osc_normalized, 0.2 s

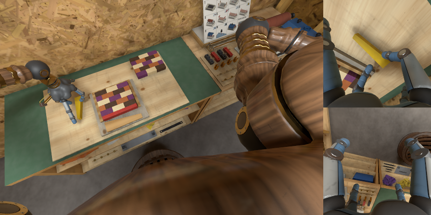R 70 -747 229, 0 0 -100, 46 89 0, 195, tips 0 -110 179, 109 0 179, 0 109 179, -109 0 179. L 653 319 74, -1 0 -100, 8 100 0, 44, tips 0 32 179, 146 0 158, 0 -32 179, -146 0 158. Base. Camera 93 -23 834, 39 -16 -91, -37 -93 0

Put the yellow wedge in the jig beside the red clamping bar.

[0.000, 0.000, 0.000, 0.000, 0.000, 0.000, -1.00, 0.000, 0.000, 0.000, 0.000, 0.000, 0.000, 0.000, 0.000, 0.000, 0.000, 0.000, 0.000, 0.002, 0.006, -0.033, -0.007, 0.005, -0.004, 0.55, 0.000, 0.000, 0.000, 0.000, 0.000, 0.000, 0.000, 0.000, 0.000, 0.000, 0.000, 0.000, 0.000, 0.000, 0.000]
